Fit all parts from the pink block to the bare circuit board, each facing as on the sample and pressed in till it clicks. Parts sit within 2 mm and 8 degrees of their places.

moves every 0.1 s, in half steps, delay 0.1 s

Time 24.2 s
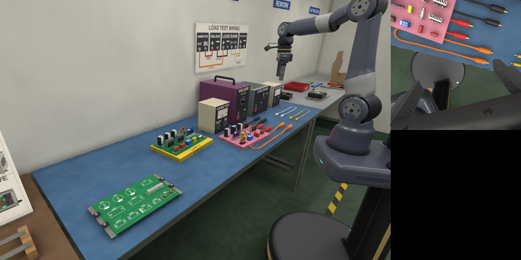C524 R610556547500600499521501598110e651479477

hold
B502502500
B506508500
B511516500
B516524500
B521531500
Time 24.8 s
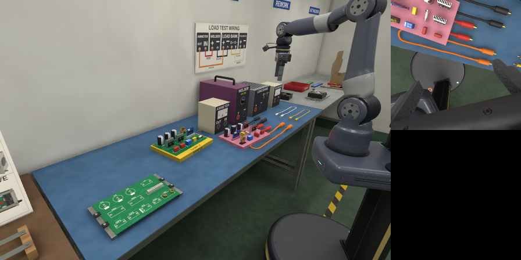C524 R606556544500600499521501598110e648479474

B526537500
B530542500
B534547500
B536550500
B537553500
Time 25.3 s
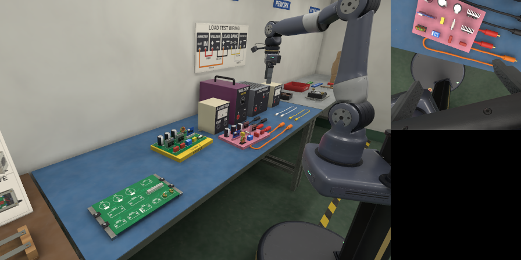C524 R585556525500600499521501598110e629479456

B538555500
B539555500
B539555500
R500500500 B537553500
B535549499
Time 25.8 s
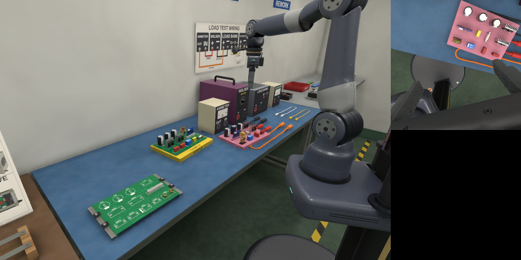C524 R558556499500600499521501598110e602479431

B532545499
B528540500
B524534500
B520528500
B514520500
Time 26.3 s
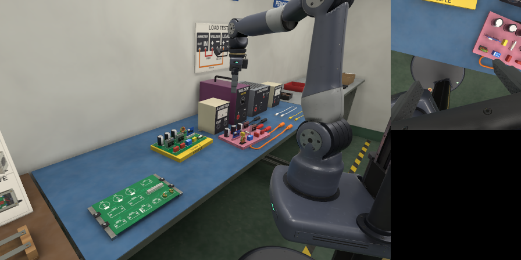C524 R536556480501600499522501598110e578479409

B508512500
B503505500
hold
hold
hold
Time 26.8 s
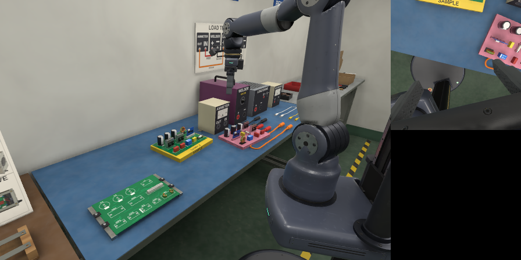C524 R534556477500600499522501598110e575479406

hold
R511518518500506500460
R525540541500514500460
R533556555500520500460
R537564563500522500460
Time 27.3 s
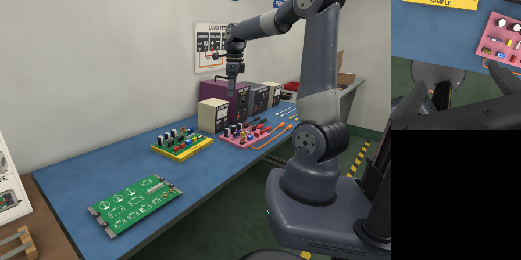C524 R537562483500600499528501596092e574480410

R539568567502524500460
R539568567502524500460
R541566566500524500460
R539566567500524500460
R539568567502524500500
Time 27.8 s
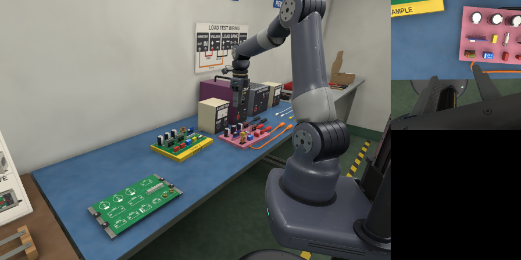C524 R549583503500600498551501586043e572488431

R539568565502524500500
R539568563502522500500
R539570563502524500500
R534570557502522500500
R528568548502520500500
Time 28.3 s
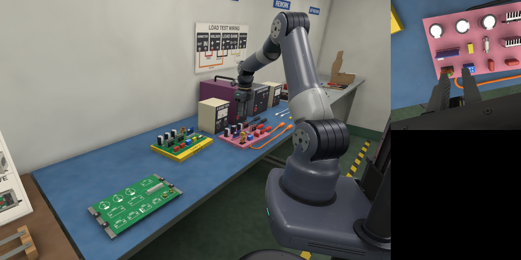C524 R559600519500600499568501574021e573498446

R519556531502516500500
R511540516502512500500
R505522505
hold
hold
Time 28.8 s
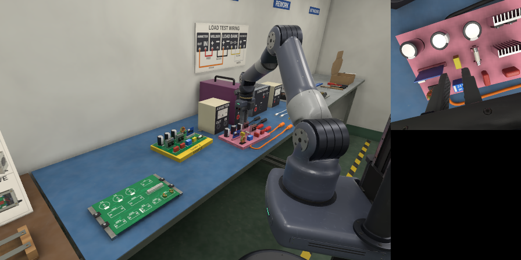C524 R562612525500600500575500566021e574507456

hold
hold
hold
R500496498
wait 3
R502512498
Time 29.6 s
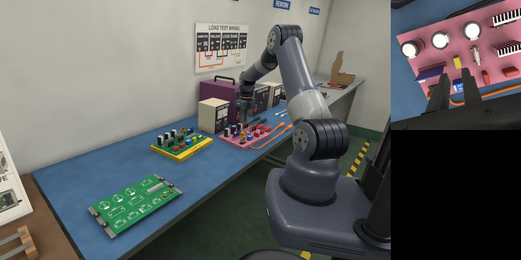C524 R562612525500600500575500566021e574506456

R504524497500502500500
R506528497
R506528497
R504540497
R500548498
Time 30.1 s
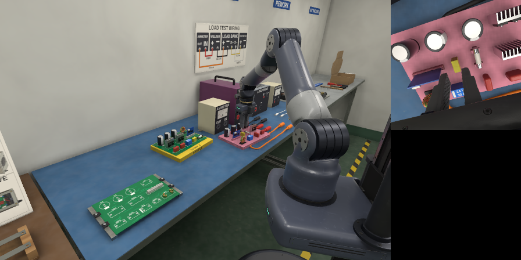C524 R563619525500600500576500565021e574509458

R500546498
R500540500
R500528500
R500516500
R500508498
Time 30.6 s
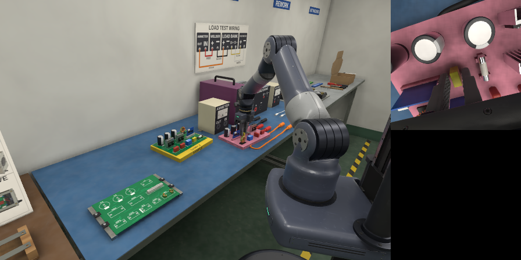C524 R563630525500600500576500565021e573515463

hold
hold
hold
R500498498500500500479
hold
hold
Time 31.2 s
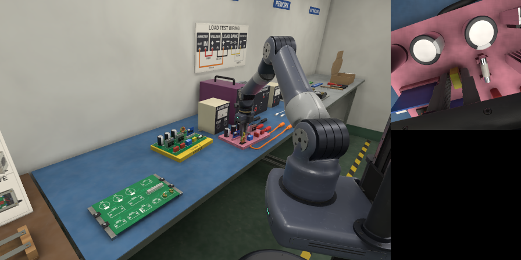C524 R563631525500600500576500565014e573515463

hold
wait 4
R502474498
R500446498
R497420494500504500500
R490410486500510500500
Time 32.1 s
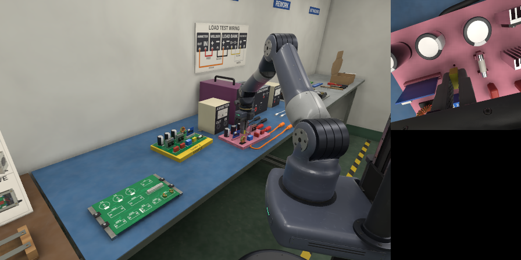C524 R563623525500600500576500565011e573510459

R471424458500518500500
R450452429500524500500
R437476415500526502500
R435490413498528502500
R435498413498528500500
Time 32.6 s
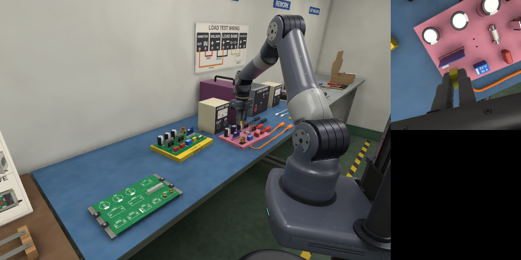C524 R553609512500600501586500551011e570498446

R433500412498526500500
R435500411500526502500
R435498411500528502500
R435498411498528500500
R435500413498526500500
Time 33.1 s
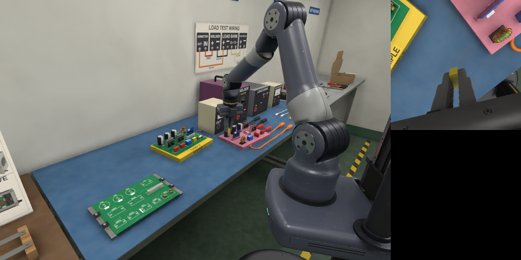C524 R533608486500600501597500524011e561490431

R435500411498526502500
R435498413498528502500
R435498413500528502500
R435500411500528500500
R435498413498528500500
